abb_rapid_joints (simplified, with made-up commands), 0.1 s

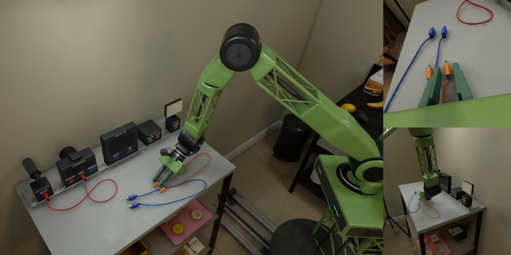R joints 10 53 117 117 49 12, 893 21 8, 56 59 -58, 72 -69 0, 26. Torso joints 671. Base. Camera 797 798 1000, -3 -76 -65, -100 -2 7
MoveAbsJ [9.9,52.8,116.7,116.7,49.5,11.6], v10, fine, tool0;
g_MoveTo 25.8;
Set_torso [670.9];
Set_base [0.0,0.0,0.0];

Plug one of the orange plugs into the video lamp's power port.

MoveAbsJ [9.8,53.1,116.6,116.9,49.5,11.5], v20, fine, tool0;
g_MoveTo 0.0;
Set_base [-0.1,0.0,0.0];
